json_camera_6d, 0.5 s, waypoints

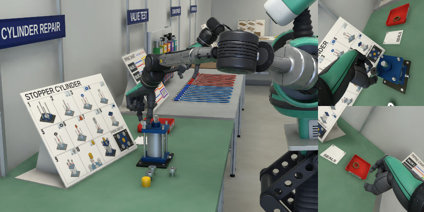R 116 -123 1888, 0 98 22, -98 -5 21, 22, tips 15 22 124, 15 73 126, 7 44 74, -10 40 66, -21 39 59. L -48 40 1518, 0 98 22, 56 18 -81, 17, tips 15 -25 124, 15 -69 125, 7 -44 70, -10 -41 63, -22 -40 58. Base. Camera 525, 0 -98 -22
{"right": {"position": [0.116, -0.123, 1.888], "rotation": [-0.213, 0.210, -0.954, -0.977, -0.045, 0.209], "gripper": 0.022, "thumb": [0.015, 0.022, 0.124], "index": [0.015, 0.073, 0.126], "middle": [0.007, 0.044, 0.074], "ring": [-0.010, 0.040, 0.066], "little": [-0.021, 0.039, 0.059]}, "left": {"position": [-0.048, 0.040, 1.518], "rotation": [0.828, -0.124, 0.547, 0.561, 0.183, -0.807], "gripper": 0.017, "thumb": [0.015, -0.025, 0.124], "index": [0.015, -0.069, 0.125], "middle": [0.007, -0.044, 0.070], "ring": [-0.010, -0.041, 0.063], "little": [-0.022, -0.040, 0.058]}, "base": [0.000, 0.000, 0.000]}

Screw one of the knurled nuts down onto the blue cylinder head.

{"right": {"position": [0.115, -0.122, 1.888], "rotation": [-0.214, 0.210, -0.954, -0.977, -0.046, 0.209], "gripper": 0.022, "thumb": [0.015, 0.020, 0.124], "index": [0.015, 0.072, 0.126], "middle": [0.006, 0.044, 0.074], "ring": [-0.010, 0.041, 0.065], "little": [-0.021, 0.040, 0.058]}, "left": {"position": [-0.048, 0.047, 1.519], "rotation": [0.280, -0.210, 0.937, 0.960, 0.066, -0.273], "gripper": 0.017, "thumb": [0.016, -0.026, 0.124], "index": [0.015, -0.069, 0.125], "middle": [0.007, -0.044, 0.073], "ring": [-0.010, -0.041, 0.065], "little": [-0.022, -0.039, 0.060]}, "base": [0.000, 0.000, 0.000]}
